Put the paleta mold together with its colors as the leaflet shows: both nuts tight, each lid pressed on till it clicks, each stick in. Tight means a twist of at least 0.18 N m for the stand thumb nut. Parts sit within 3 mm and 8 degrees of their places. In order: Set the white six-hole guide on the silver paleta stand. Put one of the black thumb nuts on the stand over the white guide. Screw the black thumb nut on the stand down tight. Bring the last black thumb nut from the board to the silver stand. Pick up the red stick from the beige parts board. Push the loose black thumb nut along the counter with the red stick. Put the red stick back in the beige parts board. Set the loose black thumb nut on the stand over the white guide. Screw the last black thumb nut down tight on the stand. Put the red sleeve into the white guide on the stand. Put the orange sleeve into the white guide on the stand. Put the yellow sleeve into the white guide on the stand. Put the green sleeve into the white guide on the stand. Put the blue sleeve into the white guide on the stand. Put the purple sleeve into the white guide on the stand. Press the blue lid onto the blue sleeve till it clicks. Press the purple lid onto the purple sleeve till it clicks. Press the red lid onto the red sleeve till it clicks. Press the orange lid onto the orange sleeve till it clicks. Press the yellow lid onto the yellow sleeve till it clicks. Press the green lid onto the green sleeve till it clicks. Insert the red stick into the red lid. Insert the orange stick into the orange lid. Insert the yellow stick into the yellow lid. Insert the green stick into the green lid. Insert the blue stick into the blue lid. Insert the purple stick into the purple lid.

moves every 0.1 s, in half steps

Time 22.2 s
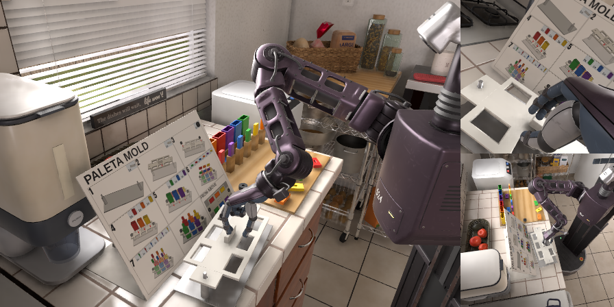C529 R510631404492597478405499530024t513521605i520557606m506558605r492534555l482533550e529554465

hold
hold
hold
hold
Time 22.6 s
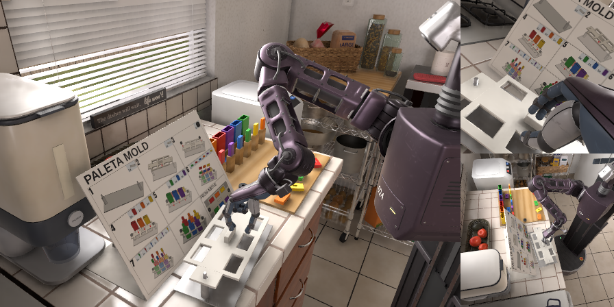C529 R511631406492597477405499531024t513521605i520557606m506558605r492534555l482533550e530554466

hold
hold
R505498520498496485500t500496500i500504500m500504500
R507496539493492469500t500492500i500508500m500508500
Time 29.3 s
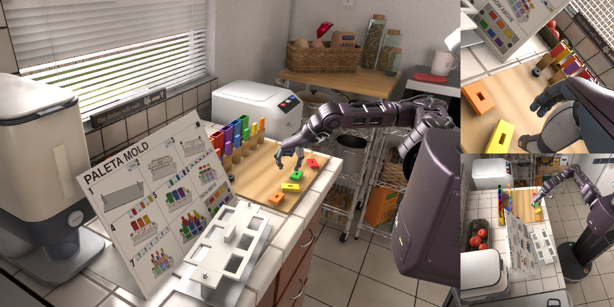C529 R551636485500600500404500528034t513516605i520562606m505563606r492534555l482533550e640587476

hold
hold
hold
hold
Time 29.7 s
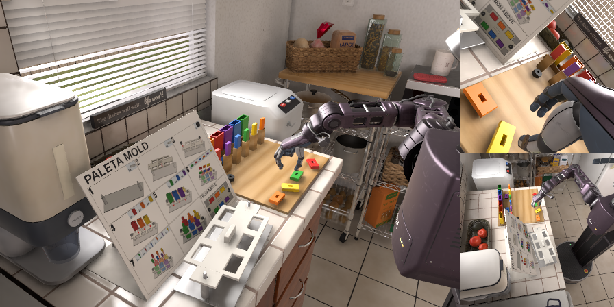C529 R551636484500600500404500528034t513516605i520562606m505563606r492534555l482533550e640587476

R481504503500508500500t500498500i500502500m500502500
R462508505500518500500
R449510508500528500500
R448510510500534500500
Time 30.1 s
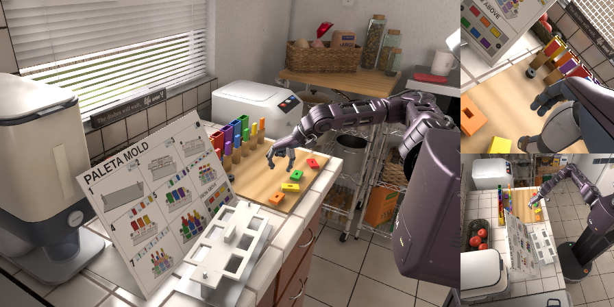C529 R543638486500600500409500541037t513515605i520564606m505564606r492534555l482533550e633584479

R448510510500536500500
R448510510500538500500
R448510510502538500500
R448510510502538500500
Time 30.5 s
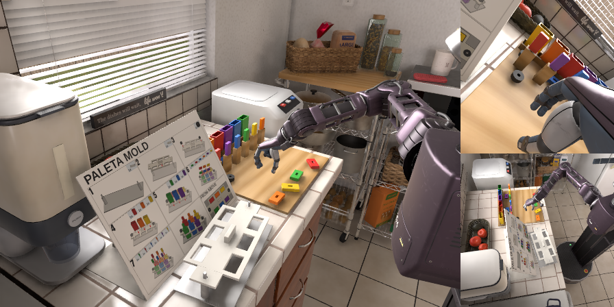C529 R533640488500600500423500564037t513514605i520564606m505565606r492534555l482533550e618578484

R449512508502538500500
R449510506500538500500e422492505
R449510508500538500500
R451510508500538500500
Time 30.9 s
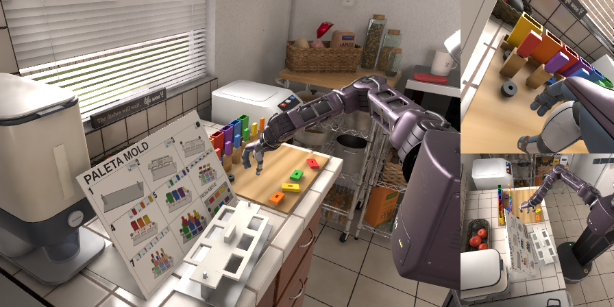C529 R522642490500600500443501582037t513514605i520564606m505565606r492534555l482533550e601576485

R448510510502538500500
R451510508502538500500
R451510508500538500500
R451508508500534500500e423498479
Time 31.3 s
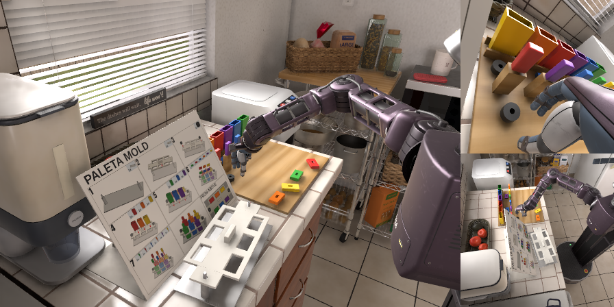C529 R512645493501600499467501595037t513514605i520564606m505565606r492534555l482533550e584575482

R453508507502526500500e434500477
R462508505502516500500e451504482
R479504503
hold
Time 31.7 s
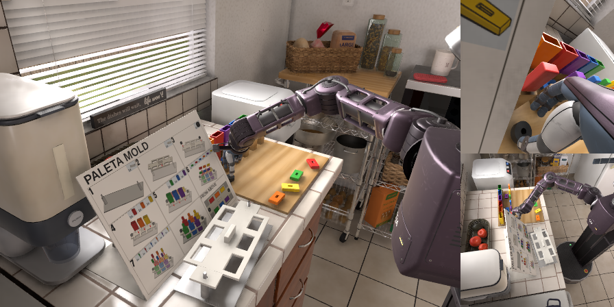C529 R505646494501600500477500597037t513514605i520564606m505563606r492534555l482533550e573576478

hold
R504500499t500499500i500501500m501503500
R510502500500498502500
R510506500m501503500
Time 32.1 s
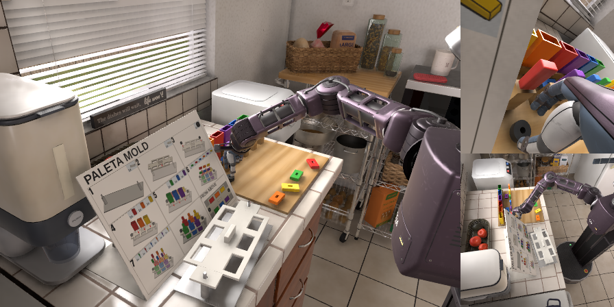C529 R506647494500600500477500597039t513514605i520565606m506566606r492534555l482533550e574576479

R506510500
R500518498
R499524498t500506500i500494500m500495500
R499524498
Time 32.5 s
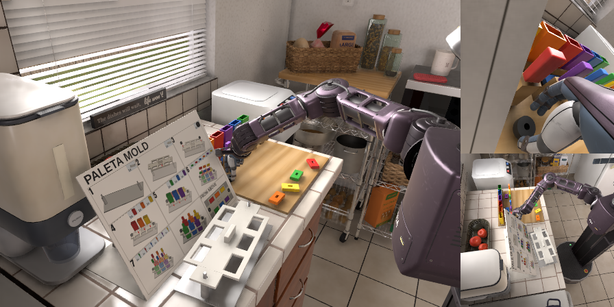C529 R507651494500600500477500597034t513516605i520562606m506564606r492534555l482533550e574578479

R500518498t500506500i500494500m500494500
Rt500506500i500494500m500494500
Rt500506500i500494500m500494500
Rt500501500m500494500
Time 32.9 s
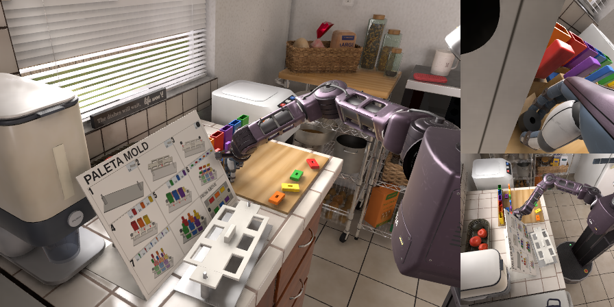C529 R507653494500600500476500597023t512521605i520557606m506556606r492534555l482533550e574579479

Rt500500499i500499499m500494499
Rm500494500
Rm500497499
Rt501511498i499494499m499497499r500500499
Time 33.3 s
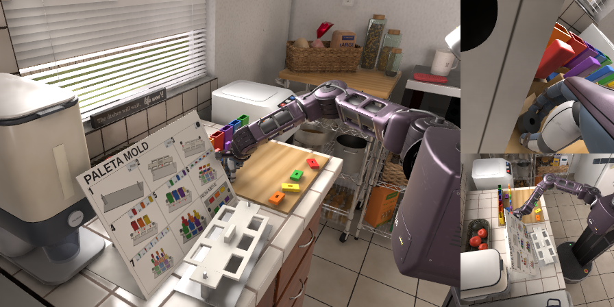C529 R507653494500600500476500597023t512519605i520556605m506552606r492534555l482533550e574579479

R502498499t501518496i499491498m499495497r500500497l500500498
Rt501516496
Rt501516495i499490497m500494497l501500498
Rr500500498l501500498
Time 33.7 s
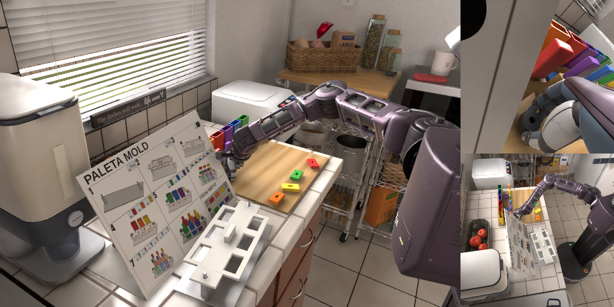C529 R507653495500600500476500597019t512522604i521556605m505552605r492534553l483533548e574579479

Rr500500498
Rt503516495i498489497r499500498l500500498
R503486497t503517495r499500498l500500498
R503462497m500494497r500500498
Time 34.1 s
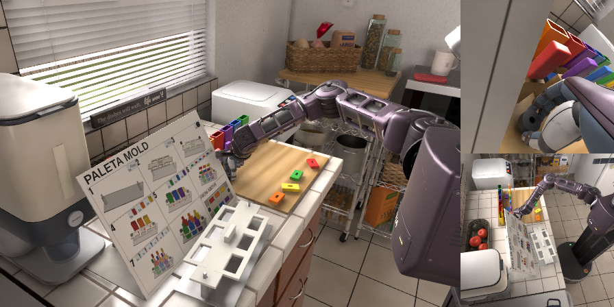C529 R507651495500600500476500597019t512522604i521555605m505551605r492534550l482533545e574578479

R502436492500492500500t503518495r500501498l500501498
R502414484500480500500i497488497r500501498e534456511
R505412470502470500500t503519495
R507424456502462500500t503521494i498487496m499493497r500501499l500501499
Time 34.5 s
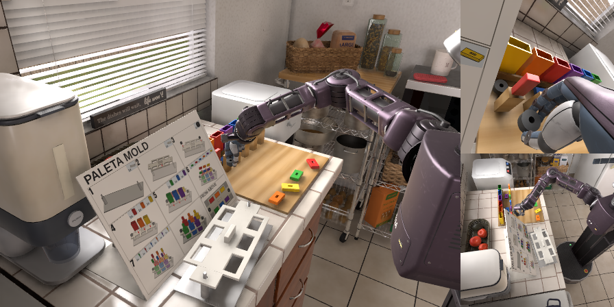C529 R507635491499600500462499592019t512522604i520556606m506551604r492535548l482534544e580571481

R507444446500460498500t503521493m499492497
R508462436499462498500i498486495
R508476426500462500500m500493497r500501499l500501500
R507488421500460500500
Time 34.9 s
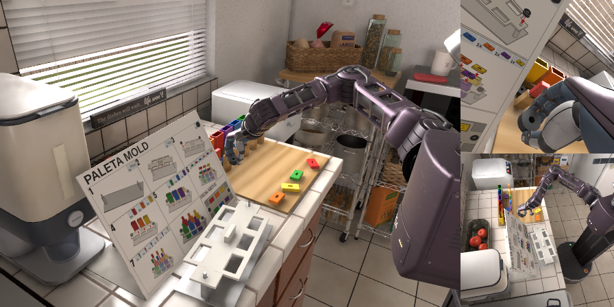C529 R509628477499600501437499578018t512523604i521556606m505551604r492536547l482535543e586569482

R505496421500460500500e508494502
R501498420498460500500e498494500
R497500421498462500500e492494498
R493500420500462500500e486496497
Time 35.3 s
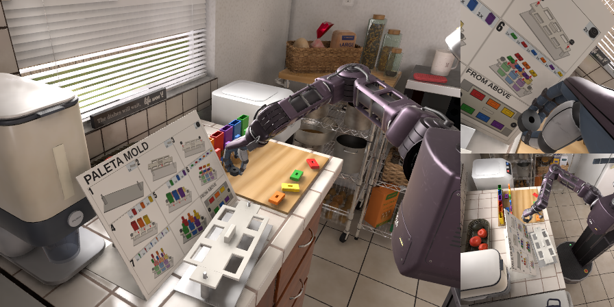C529 R509628461500600500418500558018t512523604i521555606m505551604r492536547l482535543e586568482

R491498421500460500500e481492493
R489498421500460500500
R489498421500460500500
R487498420500462500500
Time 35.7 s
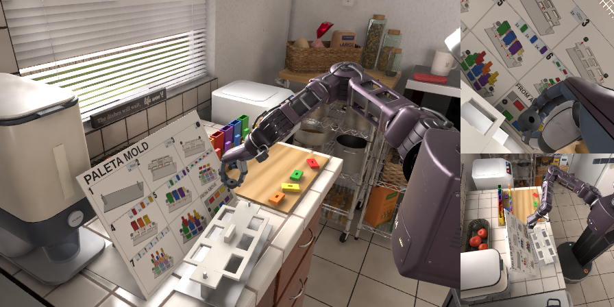C529 R506627445499600501405499532018t512523604i521555606m505551604r492536547l482535543e580566480

R486498422498462500500
R485500422498462500500
R483498421500460500500
R482498423500460500500e460488480
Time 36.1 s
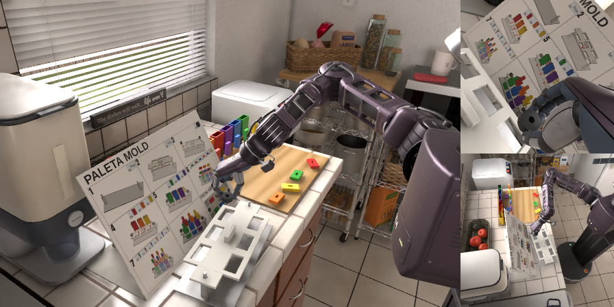C529 R503627430500600500400500505018t512523604i521555606m505551604r492536547l482535543e572566477

R482498423500460500500e457486475
R482498423500462500500e455490472
R480498423500462500500i497485495m500494498e454494470
R481498421498460500500e454494468
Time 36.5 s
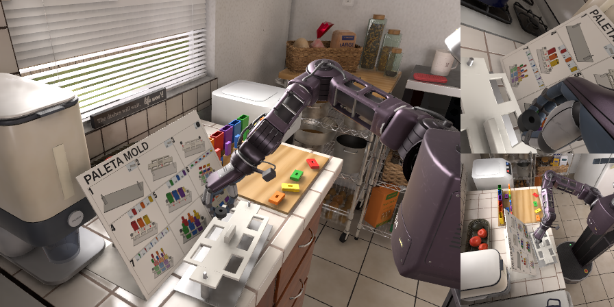C529 R499627414500600501403500477018t512523604i520556606m505551605r492536547l482535543e563563471

R483498421498460501500e457494467
R482500423500460502500e457494465
R482502423500462500500e454494460
R482504423500462500500e455498458
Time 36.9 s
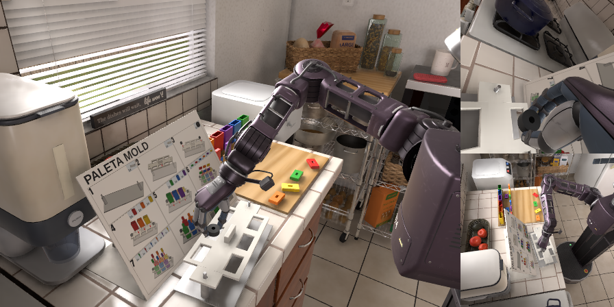C529 R495627399500600500413500451018t512523604i520556606m506551605r492536547l482535543e553562463

R483510421500464502500e454504453
R481520421500466502500e453512449
R484528434500476500500
R490532456500488500500
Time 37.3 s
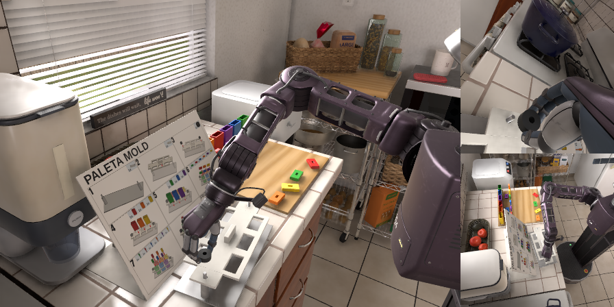C529 R491632385500600501425500434018t512523604i520556606m506551605r492536547l482535543e543564453

R497526479
hold
hold
hold
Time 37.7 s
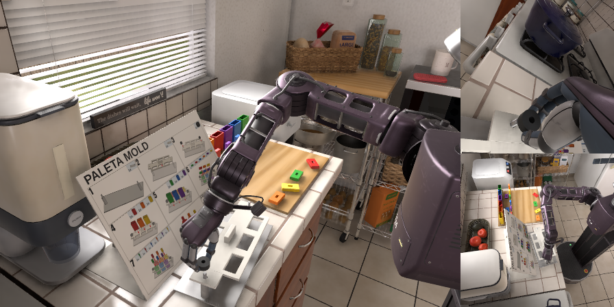C529 R491635383500600500425500434018t512523604i520556606m506551605r492536547l482535543e542566451

hold
R504502491498498500500
R506504485
R505504487
R504504493
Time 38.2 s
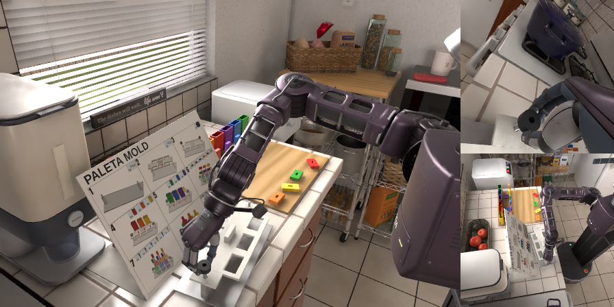C529 R491635382500600499426500433018t512523604i520556606m506551605r492536547l482535543e541567451

R503506497
R500510498
R500512498
R500512498
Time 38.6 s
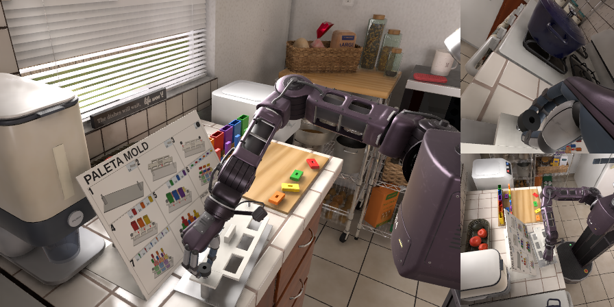C529 R491637382500600499426500433018t512523604i520556606m506551605r492536547l482535543e541568451

R501510496
R501506496
R500504498
R500504498502506500500
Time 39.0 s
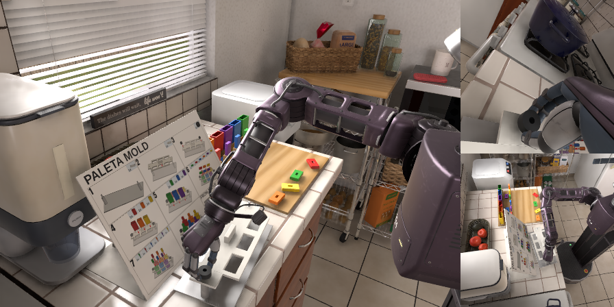C529 R491639382500600499426500433018t512522604i520555606m506551605r492536547l482535543e541570451

R503504497502540499500i498485494m500495498
R503502497500578498500
R500502498500600500500
R500502498500604500500e471526451
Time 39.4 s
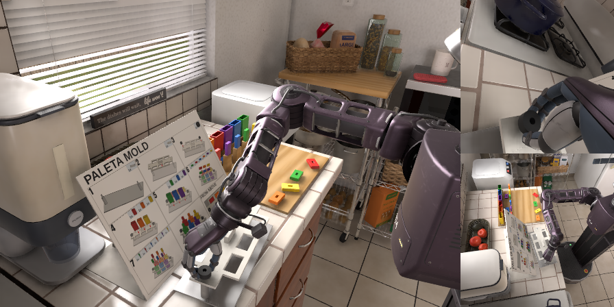C529 R492639382501600500404501472018t511522604i520554605m506551605r492536547l482535543e539575448

R501502496500604500500e464484431
R499502496502604500500e459444401
R499502496502602499500t507522494e465426386
R499500498502604499500e474434380
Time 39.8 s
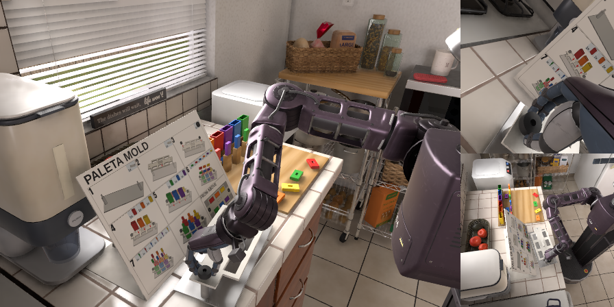C529 R492639382501600499409501542018t508521604i520553604m506550605r492536547l482535543e531567431

R497500497502604500500t510523493i498488496e485446381
R497500497502596500500t508518496i498491497m499497499e493460389
R497500497502564500500t503506499i499497499m500499500
Rt500499500i500501500m500501500e500492467
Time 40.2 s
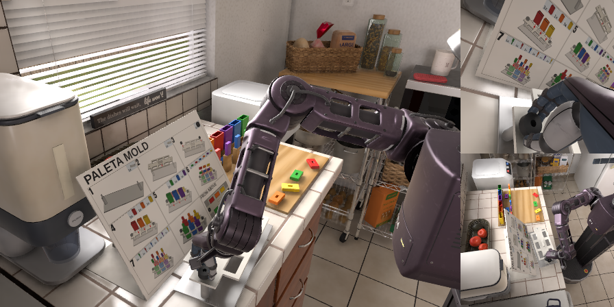C529 R492639382500600499451501587019t508520604i520553604m505551605r492536547l482535543e529558412

Rt501497500i500503500m501503500
Rt502496500i500505500m501505500
Rt505497500i500507501m500510500r500499504l500498502
Rt506499500r500499503l500499502
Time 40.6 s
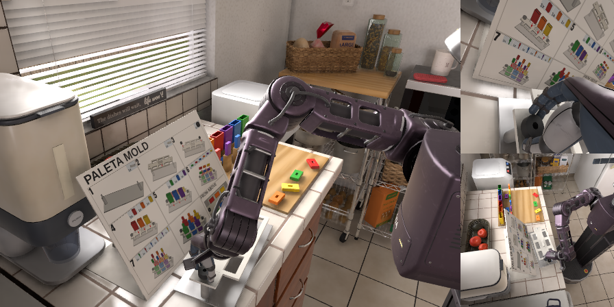C529 R491639382500600500453501588030t508515604i520558605m506557605r492536548l482535543e529558410

Rt505501500m499505500r500498506l500499504
Rt502502500m500501500r500500503
Rr500500503
R502500500t500502500r500500503l501499503
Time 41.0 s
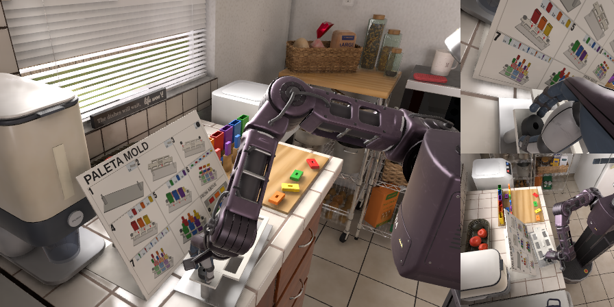C529 R492639382500600500453501588033t512516605i520561605m505562605r492535553l482534547e529558410

hold
Rt500502500
Rt500503500
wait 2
R505500503500502500500t500503499
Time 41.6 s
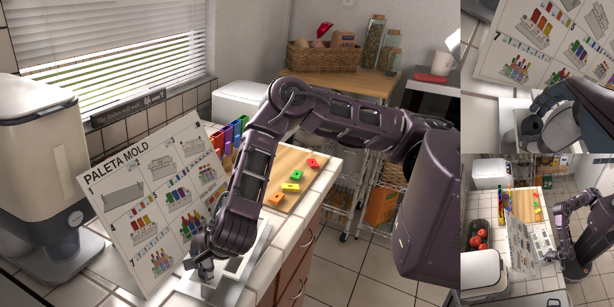C529 R492640382500600500453501588032t512516605i520561605m506562605r492534555l482533550e529558410

R509498506502494500500
R509498506502456500500t500504499e503502546
R505498503500414500500e507506578
R501498502498392500500t499505500
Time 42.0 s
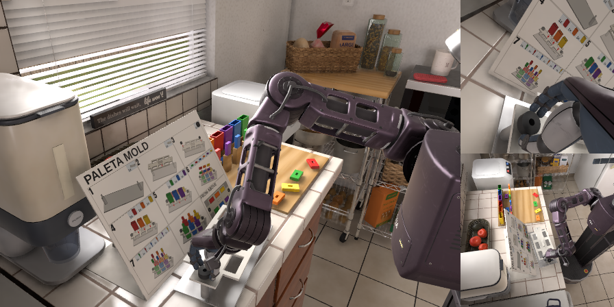C529 R493639383501600500423500564031t513517604i520561605m506562605r492534555l482533550e530558418

R502498500498386500500e521502596
R503498497500386502500t499503500e527536616
R501500496500386502500
R500500500500388502500t500498500
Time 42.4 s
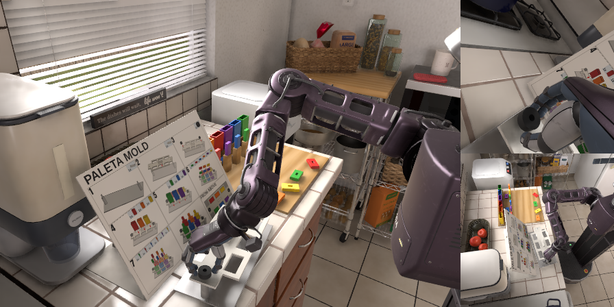C529 R493640383501600501401501490028t512520604i520561605m506562605r492534555l482533550e535562439

R500498498498392501500t500504500i500495500m500496500
R501496494498428501500
Ri500499500m500496500
R505498495500494500500t500504500m500496500
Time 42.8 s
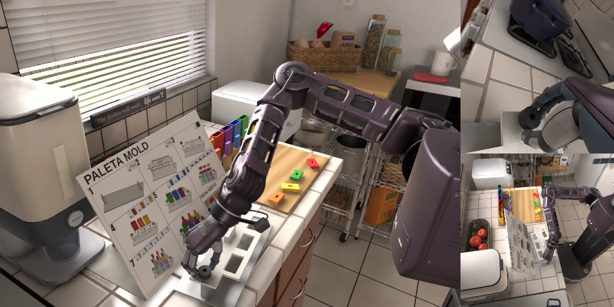C529 R492639383500600500413500451023t513524604i520561606m506557605r492534555l482533550e539559445

R505500497500498500500m500496500
Rt500503500m500498500
R502500499500506500500t501500500i500497500m500499500
R502500499500544498500t501508498i500493499m499496499r500500499l500500499
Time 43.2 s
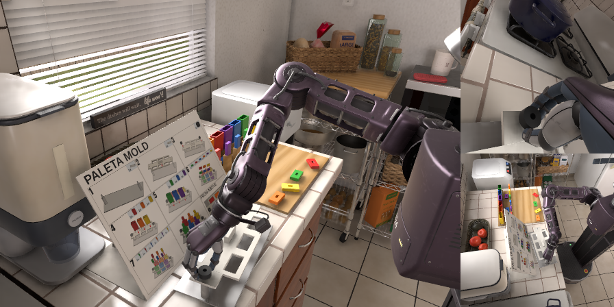C529 R493639383500600500411500455021t513525605i520562606m506556605r492534555l482533550e539560445

R502500499500584498500t502515495i499490498m499492497r500500497l500500498e481528477
R501500496500606500500t502519493i499488497m499491496
R501498496501614502500i498488496m500494497l501500498e465514427
R499498496502614500500t504519493i498487497m500496499r500500498l501500498e466480399
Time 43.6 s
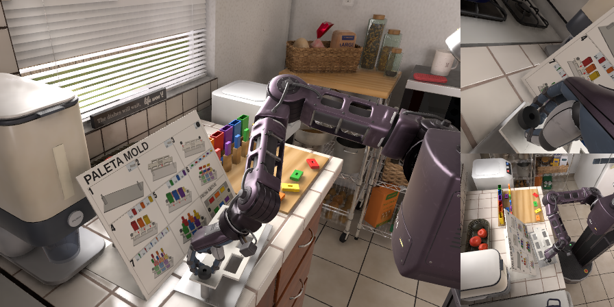C529 R493640383501600499404501527014t510528604i521559605m505550603r492534553l483533547e534565437

R496498499502614500500t505519493r500500498e473462386
R496498501502614500500i498489497r500500498l500500498e481466386
R498498501502610500500t506516495i498493498m500498500e490472392
R496498501501572502500t502506499i500498500m500500499r500500501l500500501
